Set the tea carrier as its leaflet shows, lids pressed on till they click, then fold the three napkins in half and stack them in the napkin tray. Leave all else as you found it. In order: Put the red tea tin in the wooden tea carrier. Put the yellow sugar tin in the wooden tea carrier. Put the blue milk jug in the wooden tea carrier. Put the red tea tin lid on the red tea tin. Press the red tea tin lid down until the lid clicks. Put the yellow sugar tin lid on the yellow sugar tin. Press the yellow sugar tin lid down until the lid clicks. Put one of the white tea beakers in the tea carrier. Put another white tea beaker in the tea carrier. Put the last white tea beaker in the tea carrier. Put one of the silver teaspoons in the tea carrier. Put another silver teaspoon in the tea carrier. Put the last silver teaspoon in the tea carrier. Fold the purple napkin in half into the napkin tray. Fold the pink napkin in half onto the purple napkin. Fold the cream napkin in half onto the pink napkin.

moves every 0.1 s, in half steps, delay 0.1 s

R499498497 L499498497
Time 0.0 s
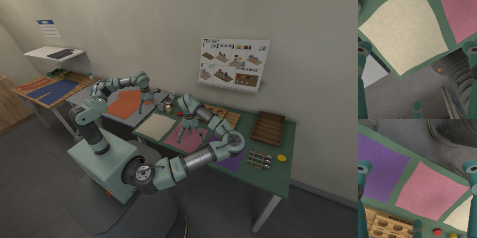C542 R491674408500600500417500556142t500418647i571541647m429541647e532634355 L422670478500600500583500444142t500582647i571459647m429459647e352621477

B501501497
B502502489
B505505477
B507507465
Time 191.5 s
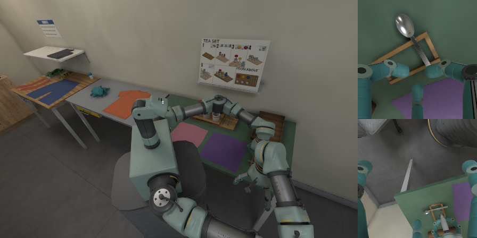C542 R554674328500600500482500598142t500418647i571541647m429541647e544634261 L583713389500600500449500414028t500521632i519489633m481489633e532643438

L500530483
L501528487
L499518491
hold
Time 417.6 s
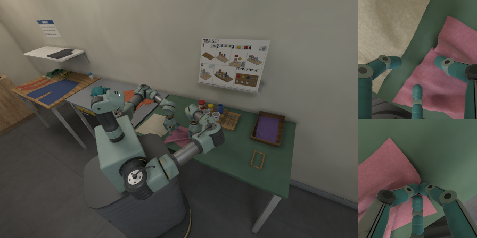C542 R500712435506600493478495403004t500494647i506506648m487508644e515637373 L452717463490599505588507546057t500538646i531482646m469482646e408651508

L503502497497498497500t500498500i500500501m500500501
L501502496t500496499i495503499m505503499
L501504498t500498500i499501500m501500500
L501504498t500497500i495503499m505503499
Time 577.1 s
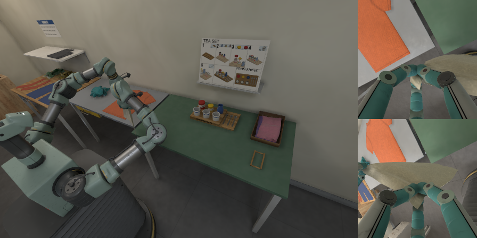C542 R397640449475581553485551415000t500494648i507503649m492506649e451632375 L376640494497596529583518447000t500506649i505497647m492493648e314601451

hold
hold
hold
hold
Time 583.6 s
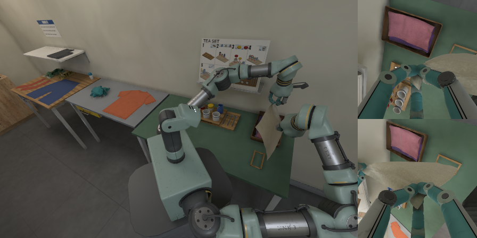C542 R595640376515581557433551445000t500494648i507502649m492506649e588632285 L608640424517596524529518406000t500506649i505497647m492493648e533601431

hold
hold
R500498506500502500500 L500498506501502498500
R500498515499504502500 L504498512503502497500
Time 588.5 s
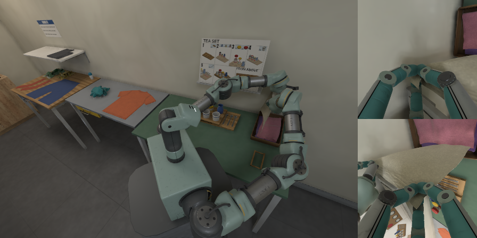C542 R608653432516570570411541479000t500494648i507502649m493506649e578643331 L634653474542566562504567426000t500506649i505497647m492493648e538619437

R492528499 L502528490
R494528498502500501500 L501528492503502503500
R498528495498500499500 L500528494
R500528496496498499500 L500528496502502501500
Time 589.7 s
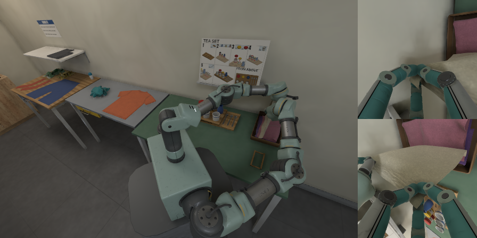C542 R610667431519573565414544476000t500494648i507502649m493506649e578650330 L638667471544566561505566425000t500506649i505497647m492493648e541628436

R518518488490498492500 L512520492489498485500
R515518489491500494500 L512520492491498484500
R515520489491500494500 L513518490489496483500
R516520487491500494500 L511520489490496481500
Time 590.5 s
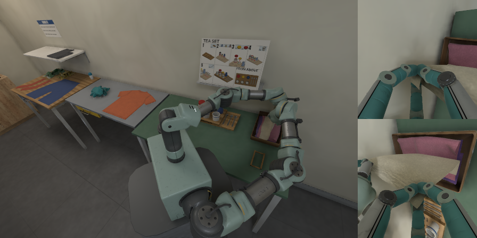C542 R617675428525578557418548470000t500494648i507502649m493506649e578649331 L643675469555564554520553418000t500506649i505497647m492493648e540634439

R515518489493500497500 L511520489489496479500
R516518487493500495500 L511520489490496481500
R516520487493500495500 L511520489490498481500
R516520487493500495500 L510520491489498483500
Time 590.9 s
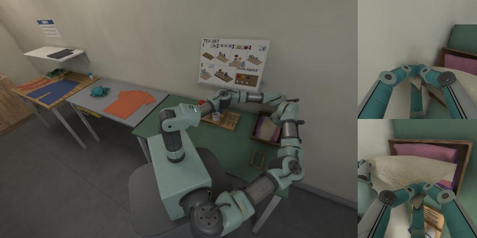C542 R621679426526580554419548467000t500494648i507502649m493506649e577649332 L646679468561560551528545415000t500506649i505497647m492493648e539639441

R516520487493500495500 L510520491489498483500
R515520489491500494500 L512520492491498486500
R515520489492500493500 L513520490491498486500
R513520488492500493500 L511520489491498486500e512524485
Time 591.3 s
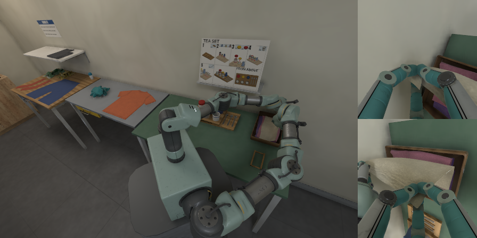C542 R624683425528582550420549465000t500494648i507502649m493506649e577650333 L649683467566557549533536413000t500506649i505497647m492493648e539643442

R513518488492500493500e494498509 L508520490492498486500e506518485
R511516489494500493500 L507516492494500489500e505514487
L505508493495500491500
hold
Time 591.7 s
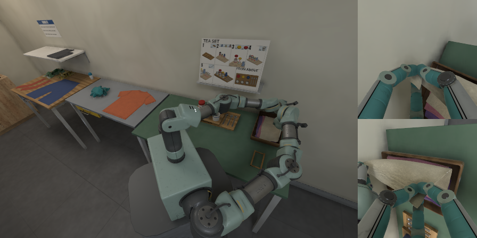C542 R627687423531583546422550463000t500494648i507502649m493506649e576649334 L651687465570554546536529411000t500506649i505497647m492493648e539646441

hold
R498498495
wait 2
R496504499498500499500 L494502500502502501500
R496510500497500497500 L492510503503502503500
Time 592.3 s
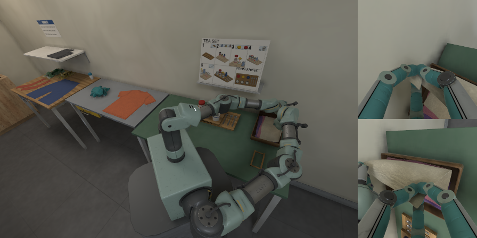C542 R627687423532583546423551463000t500494648i507502649m493506649e577649333 L652688465571554546537527411000t500506649i505497647m492493648e539646441

R492518503495500496500 L489518506503504503500
R490520505493500495500 L486520508502506505500
R484520507493500497500 L484520509502506505500
R482518508491500496500 L482518508504506506500
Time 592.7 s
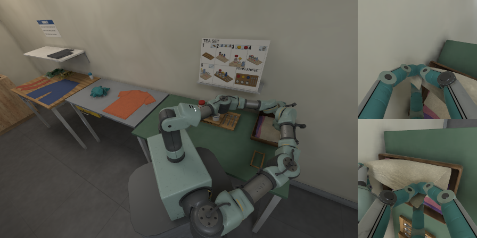C542 R627690424534583544423551461000t500494648i507502649m493506649e575650335 L651691466571554545534529411000t500506649i505497647m492493648e539648442

R480516507491500496500 L480516507503508508500
R480516507491500494500e486492525 L480514507503508508500
R477516508491498494500e485496522 L479514509503508508500
R477514508491498494500 L480514507503506508500
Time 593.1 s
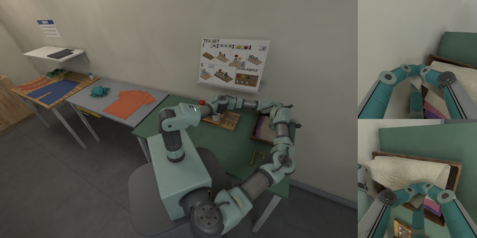C542 R624694426536585539425551458000t500495648i507502649m493506649e573650339 L648695468570557543529532410000t500506649i505497647m492493648e536649445

R477514508491498496500 L479514509503506510500
R477516508491498496500 L479514509502506511500
R477518508491496496500 L480516507504508512500
R478518506491494494500 L480516507506508513500
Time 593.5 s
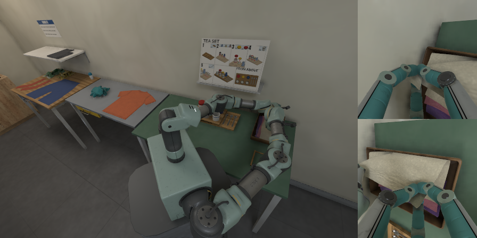C542 R621697428538586535427551455000t500495648i507502649m493506649e571650342 L645698470569560541524535409000t500506649i505497647m492493648e534649447

R478518506491494494500e482500523 L480516507506506513500
R481516505491494494500e481500521 L480516507506506513500
R480516507493494495500e482502525 L480516507504504512500
R480518507493494495500e480508522 L480518507505504510500
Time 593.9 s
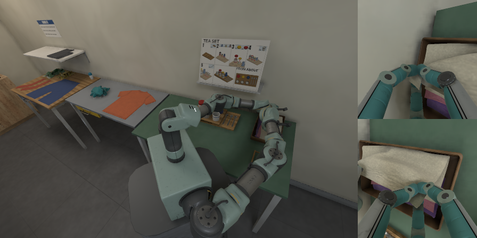C542 R618701430539586532430550450000t500495648i507502649m493506649e569650345 L642702472566564540517539410000t500506649i505497647m492493648e534649449

R481520505494494493500 L481518505505502509500
R481520505494492493500 L483520504506502507500
R479518505494492493500 L483518504506502507500
R479518505494492493500 L483518506504502506500
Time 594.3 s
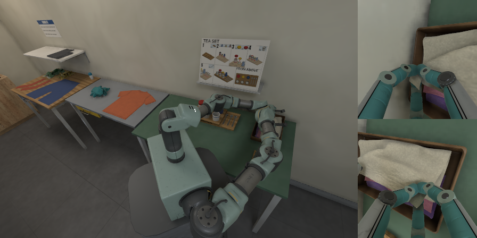C542 R615705432541586530434551445000t500495648i507502649m493506649e567651347 L639705474563566541513542410000t500506649i505497647m492493648e533650449

R480518507494492493500 L480518507504500506500
R480518507493490491500 L480518507
R482516508493490491500 L482518508
R483514506493490491500 L484514507501500503500
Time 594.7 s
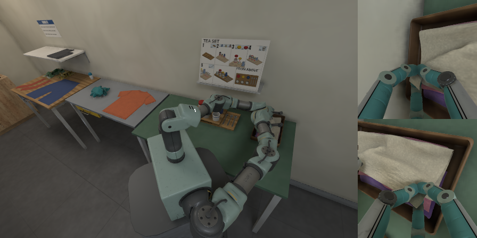C542 R612709433543586529439551440000t500495648i507502649m493506649e565653349 L637709475561567542511545411000t500506649i505497647m492493648e532651450

R489508502 L488508504
hold
hold
hold
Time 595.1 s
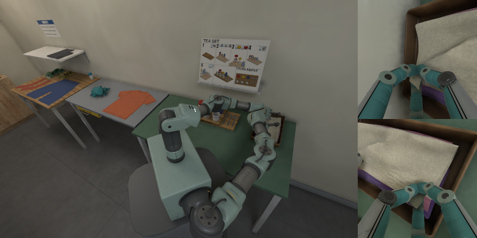C542 R610711435545585528443552436000t500495648i507502649m493506649e564654350 L635712477560568542510545412000t500506649i505497647m492493648e531652452

hold
hold
L499494497
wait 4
Rt500512493i483492489m518488488 Lt500486492i487508491m516512489
Rt500504496i492497494m509493493 Lt500495495i495503495m508507494
Rt500494498i502503497m498499496 Lt500505497i504498498m499502497
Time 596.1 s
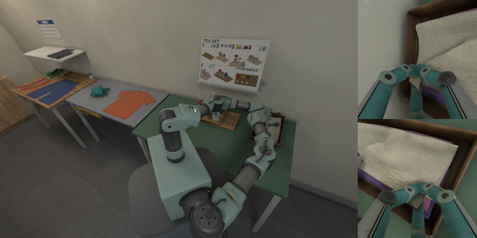C542 R610711435545585528443551436000t500495648i507502649m493506649e564654350 L635712476560568542510545412000t500506649i505497647m492493648e531652451

Rt500491499i505505498m495501497 Lt500508499i507496500m496500499
Rt500491500i506506499m494501498 Lt500508499i507495501m495499499
R497496497m495502500 Lt500505500
Rt500499500i502501500m498501500 Lt500501500i502499500m498499500
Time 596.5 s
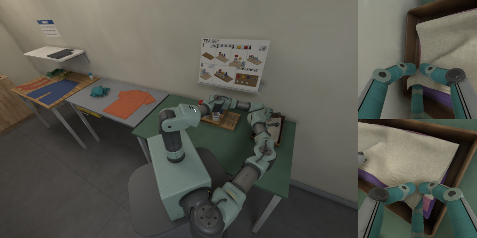C542 R610711435545585528443551436010t500486646i511506646m489506646e564654350 L635711477560568542510545412010t500514647i511494646m489494646e531652451

hold
Rt500499500i502501500m498501500 Lt500502500i502499500m498499500
L497494497t500502500
R497494497t500496500i504502500m496502500 Lt500504500i504498500m496498500
R495494496 L496492499
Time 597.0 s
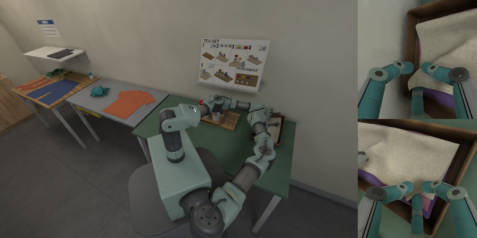C542 R610711435545585528443551436017t500484646i514508646m486508646e564654350 L635712477560568542510545412016t500516646i514492646m486492646e531652451

R494492498t500497500 L494492500t500503500i502498500m497498500
R493492497 L491490501
R489490500 L489490500
R487488501 L486488503
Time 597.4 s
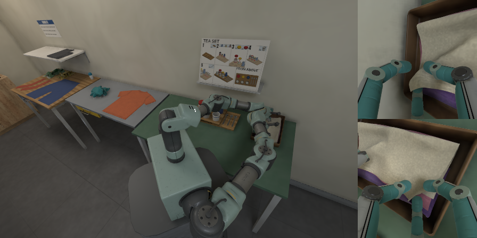C542 R610710435545585528443551436023t500480646i517510646m483509646e564654350 L635711477560568542510545412024t500520646i517490646m483490646e531652452

R486484503 L483484504
R484482502 L481482503
R482478502 L482478502
R481474499 L483474500
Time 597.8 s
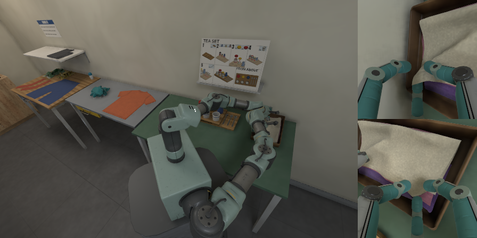C542 R608709436545585528443551436023t500480646i517510646m483509646e563653351 L633709478560568542511545412024t500520646i517490646m483490646e528650454

R483468493 L483466493
R484462485 L484460485
R484460474t500499500i501501500m499501500 L483460476i501500500
R482460463 L481462467
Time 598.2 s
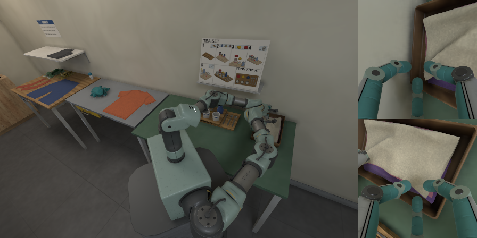C542 R605704436545585528443552436024t500480646i517510646m483509646e565650350 L630704477560568542510545412024t500520646i517490646m483490646e526646457

R477464454t500498500i502501500m498501500 L477464454t500502500i502499500m499499500
R476464446t500499500 L475462447
R474464445t500499500m498501500 L474462445t500502500m498499500
R477466448t500499500 L477466448
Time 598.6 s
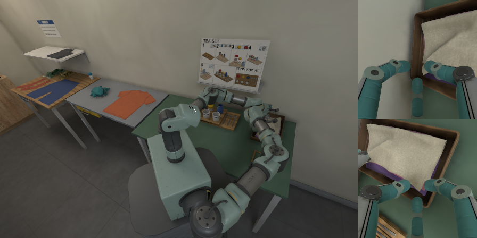C542 R602698429545585528443552436027t500478646i519511646m481510646e571645342 L627699471560568542510546412027t500522646i519489646m482489646e524641459

R479470455i501501500 L479472455t500501500i501499500
R484476464t500499500 L483476466
R489482474 L488482476
R493490484 L493488484
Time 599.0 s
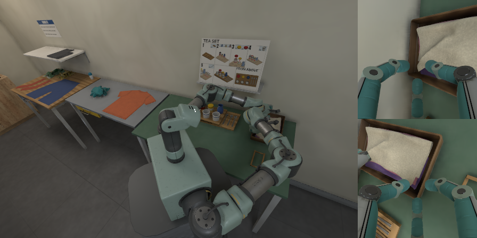C542 R599693421545584528443552436029t500477646i520511646m480511646e576640335 L623694463560568542510546412029t500523647i519488646m481489646e522637460

hold
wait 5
R498496499
hold
hold
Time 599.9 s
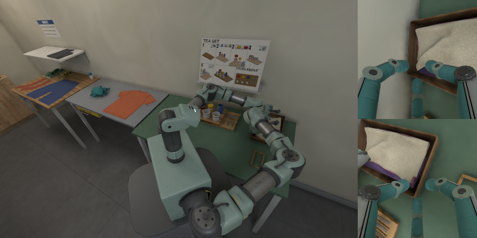C542 R598692420545585528443551436030t500477646i520512646m480511646e577639333 L623693462560568542510545412030t500523647i520488646m481489646e522636460

R499498497
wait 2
R498492489499500502500t500498500i501501500m499501500 L488492493499500502500t500502500i502499500m498499500
R497486480499500504500t500496500i504502500m496503500 L475486488499502504500t500504500i504498500m496498500
R495480468498502506500 L462478481495502507500
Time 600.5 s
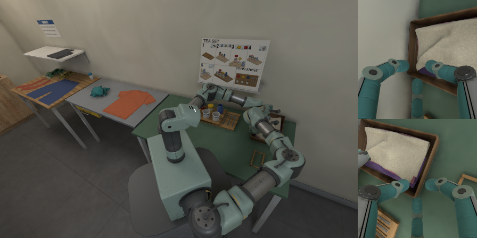C542 R598692420545585528443551436031t500477646i520512646m480511646e577639333 L623693462560568542510545411031t500524647i520488646m480489646e522636460

R492476460498504506500t500496500i504502500m496502500 L454474475494504509500t500504500i503498500m496498500
R492476454497504507500t500496500i503502500m497502500 L448472473494504510500t500504500i503498500m496498500
R495474453497504507500t500496500i504502500m496502500 L446474473494504510500t500504500i504498500m496498500
R495474453496504509500t500496500i504502500m496502500 L446472473493502512500t500504500i504498500m496497500
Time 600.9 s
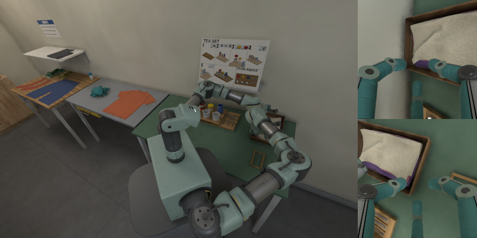C542 R597689414543587526440548436041t500471647i524514646m476514646e579636329 L615689458558572539507543410041t500529647i524486647m476486646e518632463

R492472454496504509500t500496500i504502500m496502500 L446472473493502512500t500504500i504498500m496498500
R493472452497506507500t500496500i504502500m496502500 L446472474495504513500t500504500i504498500m496497500
R492472454497504507500t500496500i504502500m496502500 L444472472494504510500t500504500i504498500m497498500
R495474453497504507500t500496500i504503500m496503500 L444472472494504510500t500504500i504498500m496498500
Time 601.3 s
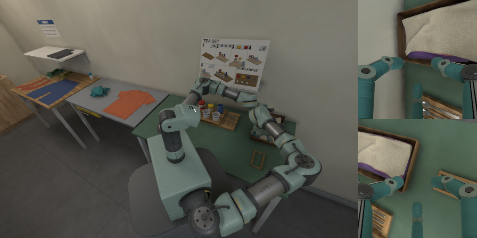C542 R596685406539589523437544437051t500466647i529516646m471517646e581633323 L606685454553577535502540408051t500534647i529483647m471483646e513627465

R492474454498504510500t500496500i504502500m497502500 L446472473494502510500t500504500i504498500m497498500
R493474452498504510500t500495500i504503500m496502500 L446472473493502512500t500505500i504498500m496497500
R493472452497504507500t500496500i503502500m496502500 L446474473493504512500i503498500m497498500
R495474453497504507500t500495500i504502500m496503500 L446472473493504512500t500505500i504497500m495497500
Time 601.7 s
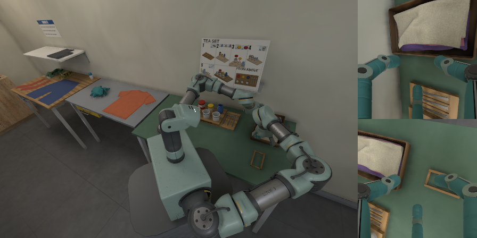C542 R595681399535591521433540438061t500461647i534519646m467519646e583630316 L597681449549582531498536407061t500539647i533481647m467481646e509622467

R495474453497506507500i504502500m496502500 L444472472493504512500
R494474455496506509500t500495500i505503500m496503500 L446472473493502512500t500505500i505497500m495497500
R493474452496504509500m496502500 L446472473494504510500
R493474452496504509500t500495500i504503500m495503500e506494468 L446472473496504511500t500505500i505497500m495498500e482474502
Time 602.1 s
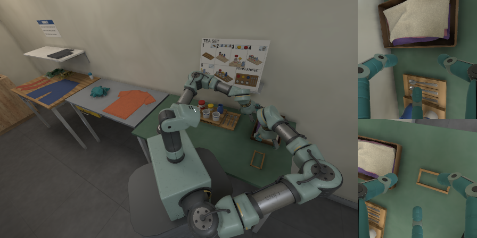C542 R594677391531593519429536439072t500456647i538522646m462522646e584626310 L588677445544586526494532406072t500544647i537478647m462478646e504618469

R493474452497504507500i503502500 L446472473495504513500
R492474454497504507500t500495500i505503500m496503500 L446472473493502512500t500505500i505498500m495497500
R495474453497504507500m497502500 L446474473493502512500m497498500
R495474453497504507500t500495500i505503500m495502500 L446474473494504510500t500505500i505497500m496497500
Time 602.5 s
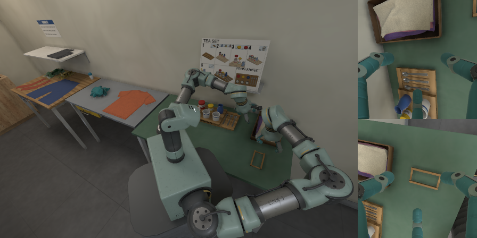C542 R593673383527595516426531440082t500451647i542525646m457525646e585624304 L579673440538590523490528405082t500549647i542475647m457476646e500614469

R493474452497504507500 L446472473494504510500i503498500m497498500
R494474455497504507500t500495500i504502500m495502500 L448474473494504510500t500505500i504497500m495497500
R493476458497504507500 L452476475494502510500i503498500
R494480466497504507500t500496500i503502500m497502500 L459480478494502509500t500503500i503498500m497498500
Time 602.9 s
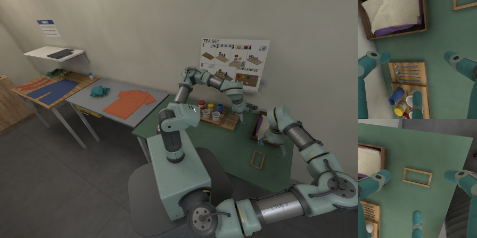C542 R592669375523596514423527441093t500446647i547527646m453527646e585622298 L569669436533593518486524404093t500555647i547473647m453473646e496611470

R496484473t500498500i502501500 L468482483497502507500t500502500m498499500
L480488490498502506500
hold
R498496495 L497496497
